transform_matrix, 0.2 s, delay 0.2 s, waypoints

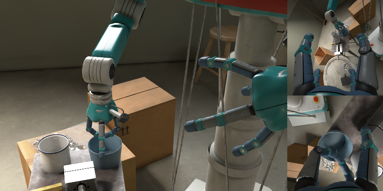R 301 -287 635, -1 0 -100, 61 -79 -1, 0, tips 0 -4 111, 80 0 120, 0 5 111, -79 0 120. L 437 100 943, -13 -84 -53, -99 16 0, 126, tips 0 73 123, 73 0 123, 0 -73 123, -73 0 123. Camera 847 253 1199, -70 -52 -49, -59 81 0
right matrix: 0.789 0.615 -0.013 0.301 0.615 -0.789 0.000 -0.287 -0.010 -0.008 -1.000 0.635; gripper: 0.000; thumb: 0.000 -0.004 0.111; index: 0.080 0.000 0.120; middle: 0.000 0.005 0.111; ring: -0.079 0.000 0.120
left matrix: -0.085 -0.987 -0.135 0.437 -0.519 0.159 -0.840 0.100 0.851 -0.002 -0.526 0.943; gripper: 0.126; thumb: 0.000 0.073 0.123; index: 0.073 0.000 0.123; middle: 0.000 -0.073 0.123; ring: -0.073 0.000 0.123

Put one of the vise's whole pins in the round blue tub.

right matrix: 0.793 0.609 -0.014 0.302 0.609 -0.793 -0.001 -0.287 -0.012 -0.008 -1.000 0.600; thumb: 0.000 -0.002 0.108; middle: 0.000 0.001 0.107; ring: -0.080 0.000 0.120
left matrix: -0.085 -0.987 -0.134 0.437 -0.519 0.159 -0.840 0.100 0.851 -0.002 -0.526 0.943
